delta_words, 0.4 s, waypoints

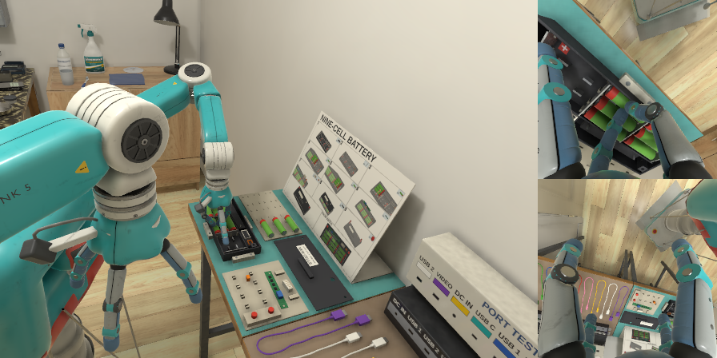R -122 370 314, 0 100 0, 6 0 100, 126, tips 0 -73 123, 72 0 123, 0 72 123, -72 0 123. L -75 668 813, 1 100 0, -92 1 -39, 0, tips 0 5 123, 94 0 110, 0 -8 124, -96 0 109. Base. Camera 699, 6 53 85, 99 -11 0

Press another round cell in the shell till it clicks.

R right 2 tipaway 0 L right 18 up 12 away 13 tipaway 0t500495496i499500500m500510494r502500502 B500500500
